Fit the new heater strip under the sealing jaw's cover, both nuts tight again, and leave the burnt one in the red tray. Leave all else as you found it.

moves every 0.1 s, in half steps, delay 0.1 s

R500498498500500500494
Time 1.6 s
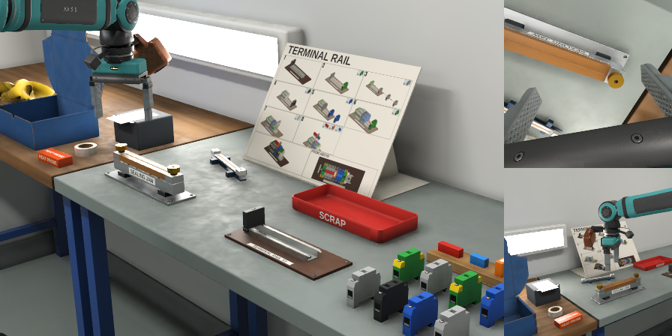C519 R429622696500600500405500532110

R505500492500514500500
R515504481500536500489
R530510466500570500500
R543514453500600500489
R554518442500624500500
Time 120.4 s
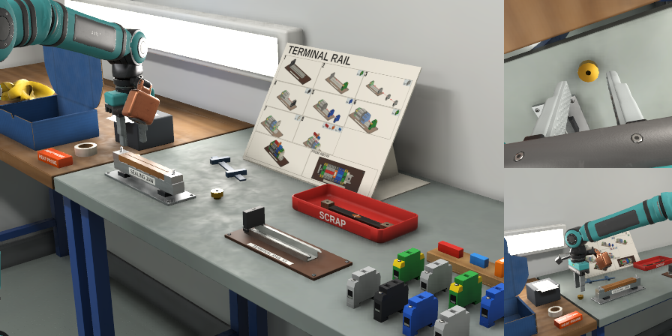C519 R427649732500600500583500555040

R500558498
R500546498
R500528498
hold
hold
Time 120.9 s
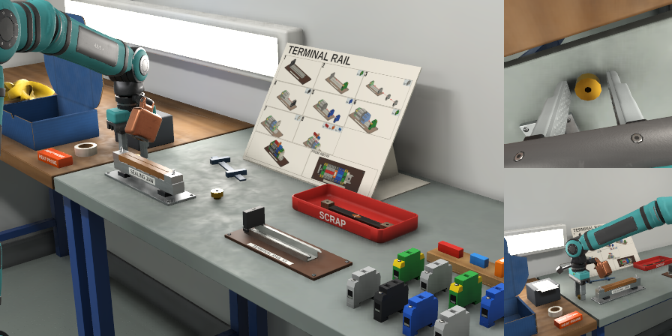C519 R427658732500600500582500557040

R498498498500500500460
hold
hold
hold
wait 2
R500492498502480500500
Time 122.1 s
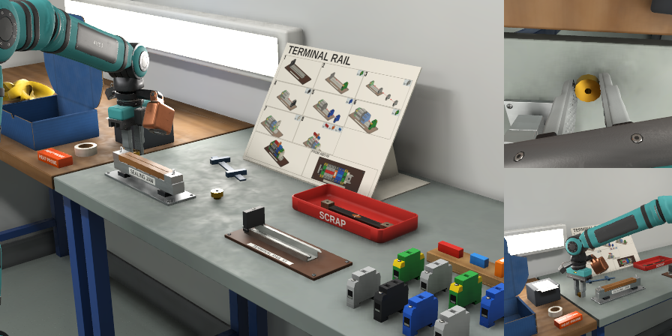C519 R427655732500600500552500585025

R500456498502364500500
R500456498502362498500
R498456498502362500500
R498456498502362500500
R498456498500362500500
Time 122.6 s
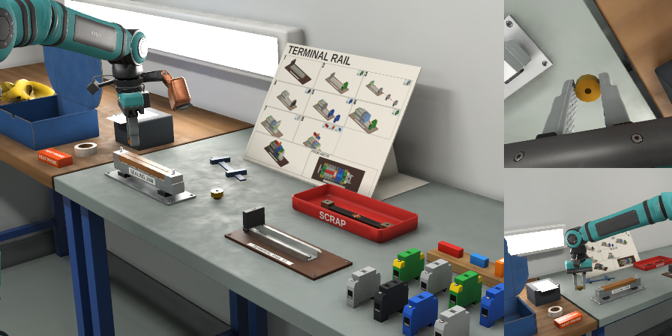C519 R427647732500600500463500593025

R500456498500362500500
R500460494500362500500
R497466490500362500500
R497470482502362500500
R496476478502362500500
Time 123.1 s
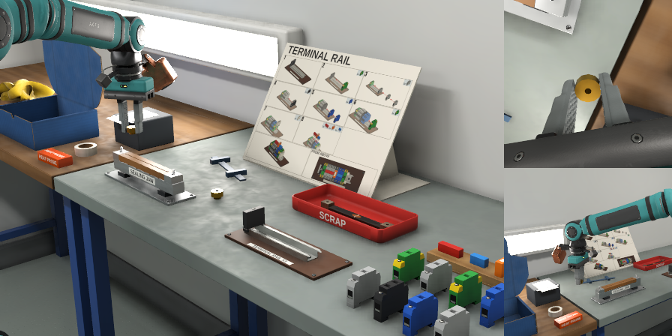C519 R427640731500600500403500525025

R496482472500362500500
R494488468500362500500
R492492464500360500500
R491494461500360500500
R491496459500360500500
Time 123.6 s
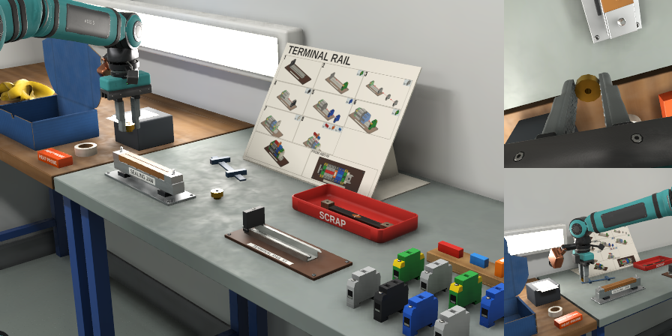C519 R426637726500600501423501437025

R493498456498362500500
R493498456498362500500
R493496456500362500500
R491498459500362500500
R491498459500362500500
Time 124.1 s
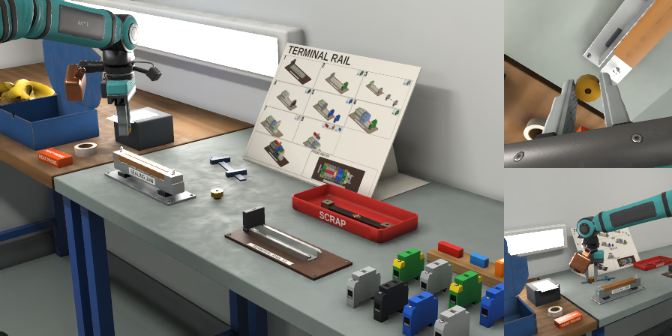C519 R425637718500600501506501400025

R491498459498366498500
R493504462498374498500
R494512470500402500500
R496522478500432500500
R497520486500462500500
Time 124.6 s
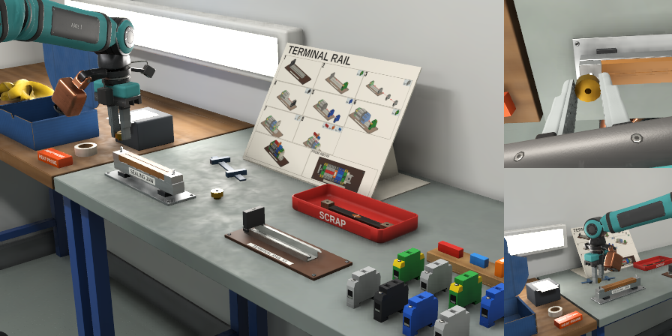C519 R424638711500600501578500437025

hold
hold
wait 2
R500498500
R500502500
R500506500
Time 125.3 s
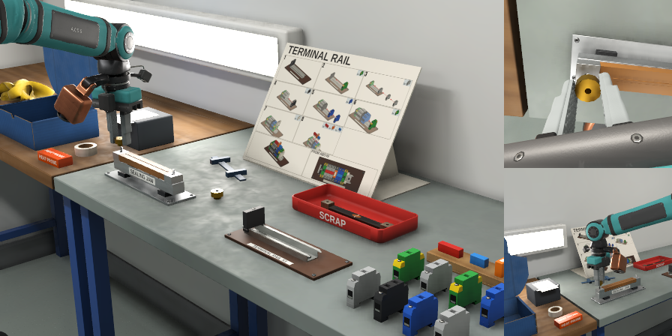C519 R423641710500600501585500447025

R500510498
R500512498
R500512498
R500512498
hold
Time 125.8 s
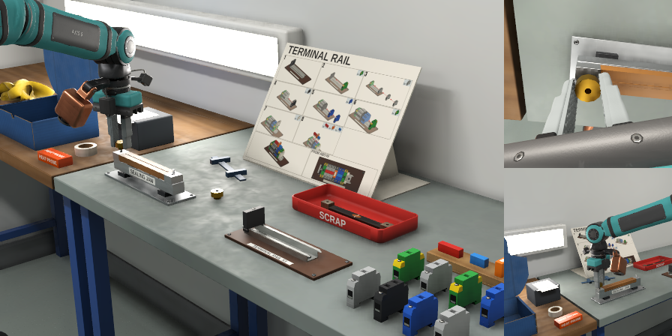C519 R424643710500600501585500447025

hold
hold
R500500498500546500500
R500500498500592500500
R498500498500632500500
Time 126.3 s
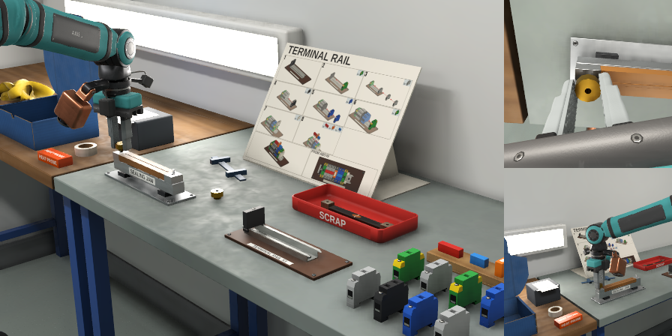C519 R424644710500600500579500439025

R498500498500648500500
R498500498500652500500
R498500498500654500500
R500500498500654500500
R500502498500656502500
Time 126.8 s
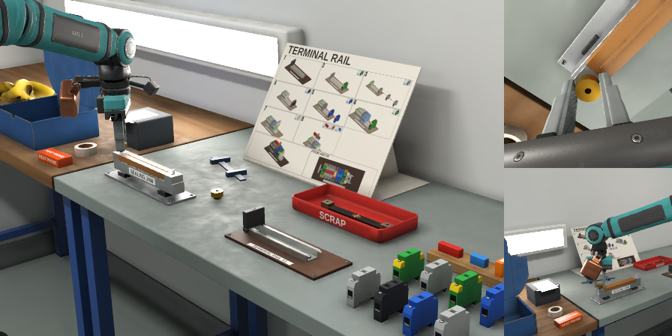C519 R424644710500600500493500400025

R500502500500656502500
R498502500500656500500
R498502500500656500500
R498502500500656500500
R500502500500656500500
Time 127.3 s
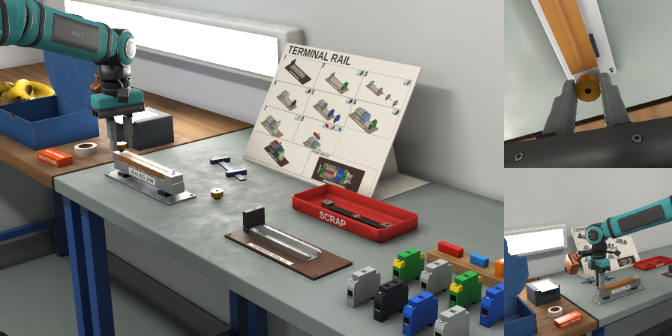C519 R424644710500600500410500457025

R500502500500654500500
R500502500500654500500
R500502500500654500500
R500502500500656500500
R500502500500656500500
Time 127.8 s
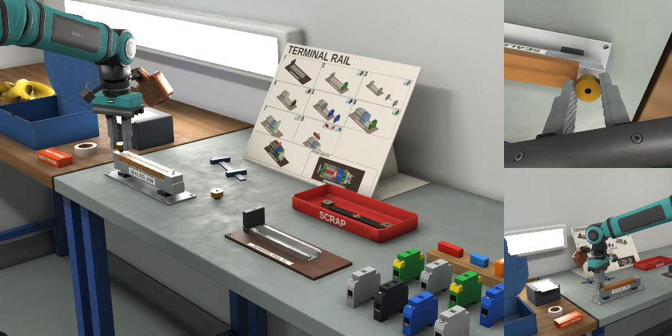C519 R423644710500600500417500556025

R500502500500656500500
R500502500500656500500
R500502500500656500500
R500502500500656500500
R500502500500654500500
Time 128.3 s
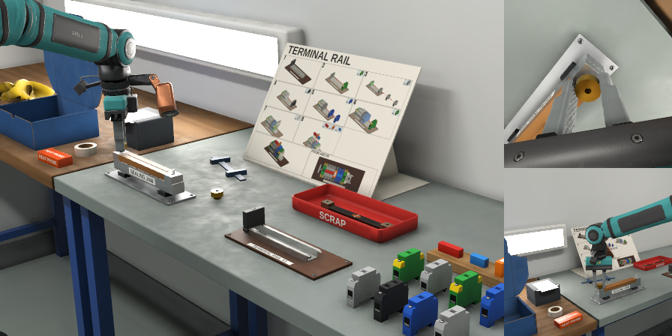C519 R423644710500600500507500600025

R500502500500654500500
R500502498500654500500
R500502498500656500500
R500502498500656500500
R500502498500648500500
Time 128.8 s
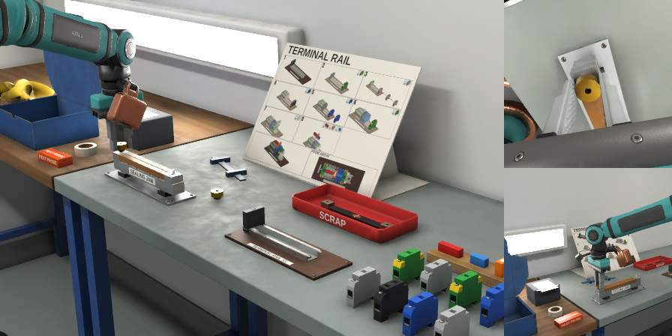C519 R423644710500600500590500544025

R500502498500610500500
hold
hold
hold
hold
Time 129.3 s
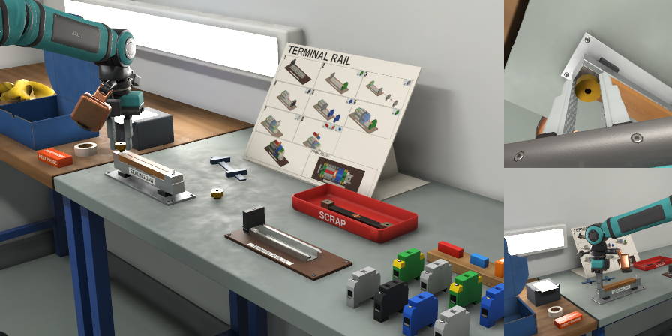C519 R423644710500600500599500487025

hold
R500498498
hold
hold
hold
R500498498500500500511
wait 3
